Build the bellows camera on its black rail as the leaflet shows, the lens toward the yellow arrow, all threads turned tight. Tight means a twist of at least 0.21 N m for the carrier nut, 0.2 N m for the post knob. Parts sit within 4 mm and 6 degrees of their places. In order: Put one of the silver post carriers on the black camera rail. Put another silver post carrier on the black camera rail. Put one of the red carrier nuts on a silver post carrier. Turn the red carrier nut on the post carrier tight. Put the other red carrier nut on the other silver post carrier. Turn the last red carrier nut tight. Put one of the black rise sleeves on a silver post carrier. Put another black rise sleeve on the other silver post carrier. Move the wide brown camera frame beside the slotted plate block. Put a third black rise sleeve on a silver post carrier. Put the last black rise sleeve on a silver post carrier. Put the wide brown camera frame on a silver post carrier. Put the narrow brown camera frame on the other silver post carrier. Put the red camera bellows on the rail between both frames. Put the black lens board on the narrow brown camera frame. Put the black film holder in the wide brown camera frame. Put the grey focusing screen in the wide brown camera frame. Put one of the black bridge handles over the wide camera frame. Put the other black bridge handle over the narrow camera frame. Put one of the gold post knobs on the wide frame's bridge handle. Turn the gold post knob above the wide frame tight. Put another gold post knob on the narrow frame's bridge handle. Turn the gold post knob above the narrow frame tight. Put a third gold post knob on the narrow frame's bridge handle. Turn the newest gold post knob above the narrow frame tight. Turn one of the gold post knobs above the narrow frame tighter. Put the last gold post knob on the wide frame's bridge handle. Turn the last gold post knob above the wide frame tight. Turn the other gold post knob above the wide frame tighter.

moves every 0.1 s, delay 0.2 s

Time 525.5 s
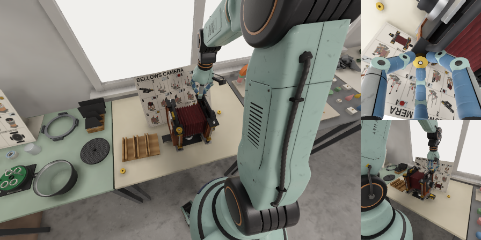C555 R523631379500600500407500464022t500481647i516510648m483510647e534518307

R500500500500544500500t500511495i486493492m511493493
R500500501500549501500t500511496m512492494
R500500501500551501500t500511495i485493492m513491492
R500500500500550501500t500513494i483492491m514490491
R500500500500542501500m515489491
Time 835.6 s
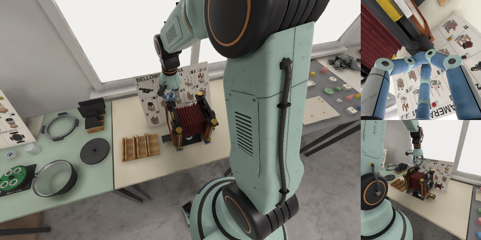C555 R489630370500600500438500578007t500492643i509493639m495513643e522518304

hold
hold
Rm517483483
R496500497
Ri479495486m518485484
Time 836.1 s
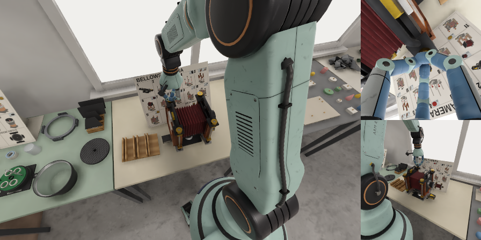C555 R490630370500600500438500578003t500493642i509494640m497509641e522518304

R495501497500498500500t500511492i484497489m514488487
R494502497500496501500t500498499i496504498m501495497
R494502497499495501500t500486504i510512506m489503504
R495502496499495500500t500483504i514515507m485505505
R497502498500496500500t500486504m484505505
R499503500500496500500i513513507m489502503
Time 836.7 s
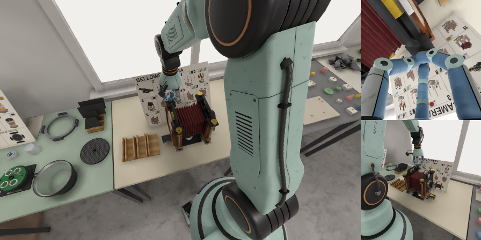C555 R489630370500600500434500575007t500489642i512496640m493508642e522518304

R500503500500493500500t500499501i512513507m496499501
R499503500500488500500i512514507m501499500
R499504500500478500500i512515507
R499504501500465499500i512516507
R499505500500459499500i513516507
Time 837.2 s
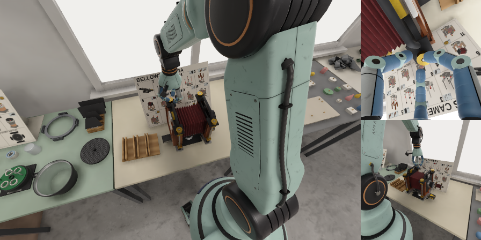C555 R489629369499600500425499566028t500476647i516505643m479512647e522518304

R499505500500457499500t500501500
R499505500500456499500i515512507
R499506499500456499500i516511507
R500502500501470499500i499495499
R501499500501488500500i493490497
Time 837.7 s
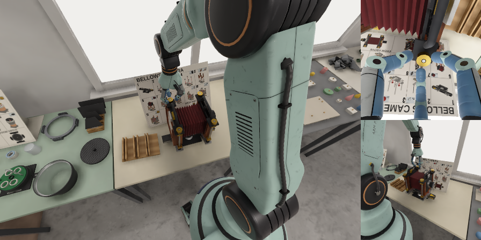C555 R489630370499600500400499498036t500477647i524520649m480512647e522518304

R500499500500497500500i492490496
hold
Rt500502500i495494498m502499500
Rt500505500i495495499m504497500
Rt500505500i496497500m504497500
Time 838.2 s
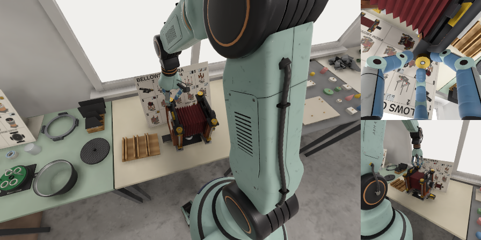C555 R489630369500600500404500471031t500477647i520514647m480512647e522518304

R500501500t500505500i501500500m501500500
Rt500505500
Rt500505500m500500499
Rt500503500
Rt500507496i490493495m511493495
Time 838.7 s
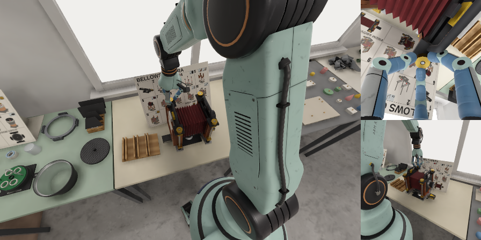C555 R489630370500600500404500471023t500484647i518511647m482510647e522519304

Rt500516490i478486487m524486486
Rt500525483i468481477m533482476
Rt500521487i472483481m529485481
R500500499500505500500t500517490i476486485m524490486
R501503499500511500500t500511493i480487487m522491486
R501503498499515500500t500512492i479487486m523491485
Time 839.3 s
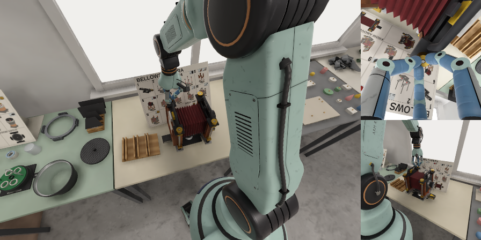C555 R489630370499600500404500472010t500492643i514509644m485504645e522518304

R501504498499516500500t500513492i477487485m523490485
R501504498499516500500t500514491i476487484m524489484
R501504498500517500500t500515491i475487483m524488483
R500504499500517500500t500516490i473487482m525487482
R500504499499516500500i472487481m525485481
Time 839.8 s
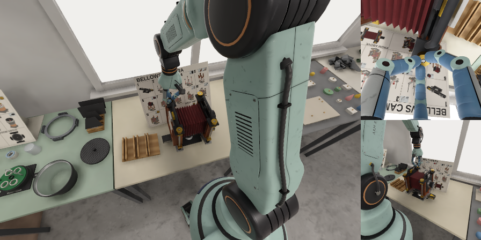C555 R489630370499600500400499502011t500492643i516506645m487507644e522518304

R500504499499516500500t500517489i471488480m526484480
R500504499499517499500t500518488i470488479m526483479
R500504499499516499500t500519487i468488478m526482478
R500504499499516500500
R500504499500517500500
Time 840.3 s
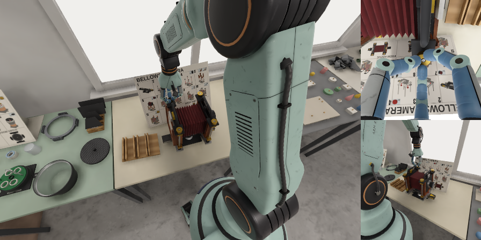C555 R489629370500600500404500529012t500492643i518503645m489510644e522518304

R500504499500517500500
R500504499499513500500
R499504499499509500500
R499504499500507500500
R499504499500506500500
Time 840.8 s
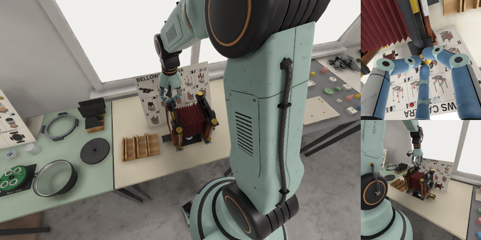C555 R489630370499600500415499552013t500492643i520499644m492513644e522518304

R498504499500506500500
R498504499499506500500
R498503499499509500500
R498503499500513500500
R497503499500515500500
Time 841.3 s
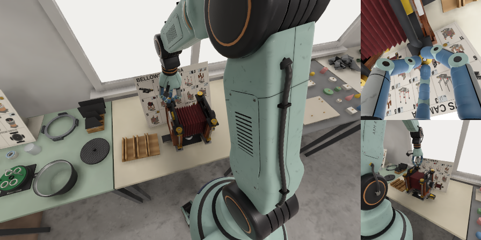C555 R489630370499600500421500562013t500492643i520497644m494513643e522518304

R497503499500516500500
R496503499500512501500
Rt500517489i478500487m519481482
hold
hold
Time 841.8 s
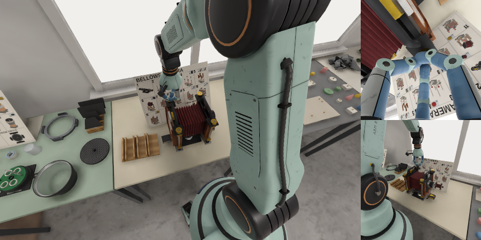C555 R490630370500600500438499578004t500493642i510493639m496511642e522518304

R498500499500500500500
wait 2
R496500498
Rt500515490i479498487m517483483
R494501497500498500500t500508495i485501493m511487490
R493502497499495501500t500493501i499508502m496495500
R493502497499495501500t500483505i510515507m485502505
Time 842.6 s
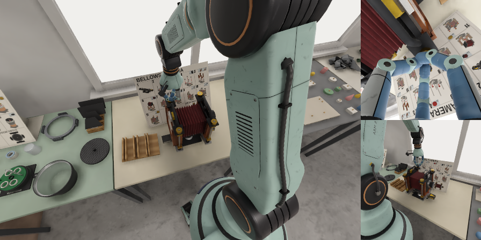C555 R490630370500600501437500578002t500495642i510494639m497509641e522518304

R495502497500496500500t500483504i512516507m484505505
R498503498500496500500i512514507m484506505
R499503500500495500500t500496501i512515506m491503502
R500504501500491500500i513514507m498500501
R499504501500486500500i514515507m501499500
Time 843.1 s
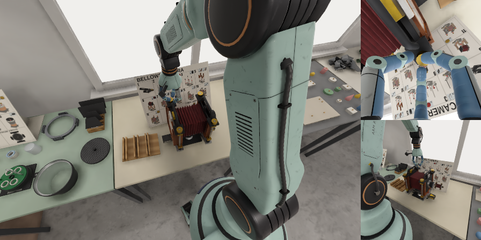C555 R489630370500600500432500573023t500477646i513502642m481512646e522518304

R499504500500474500500i514516507
R499504500500463499500i514515507m501500499
R499505500500458499500i515514507
R498505500500457499500i517512508m501500500
R499505499500456499500i518511508
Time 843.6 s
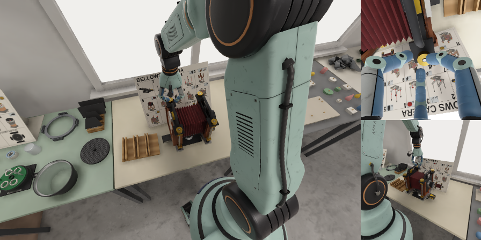C555 R489629370499600500409499541028t500476647i515511643m479512647e522518304

R500506499500459499500i519511507
R500502500501474500500i499495499
Ri491490496
Ri490490496
Ri493493497
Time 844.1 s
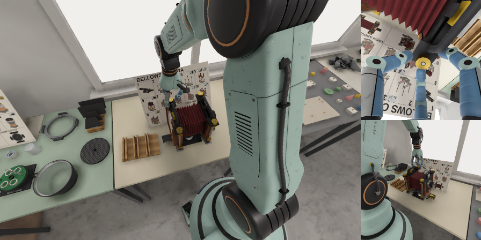C555 R489631369499600500404499471038t500476647i528519650m480512647e522518304

Rt500505500i493493498m505497500
hold
Rt500505500i497496500m501499500
R500500500t500505500i501499500m500500499
Rt500505500
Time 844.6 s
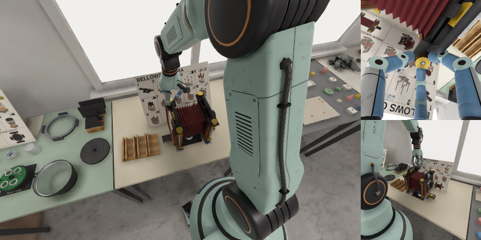C555 R489630369499600500404499471026t500480647i518512646m482511648e522518304

Rt500505500
Rt500505500
Rt500505497i493495497m509495496
Rt500515491i480487488m521488488
Rt500523484i470481478m531482478
R500500500500501500500t500525484i468480476m532483477
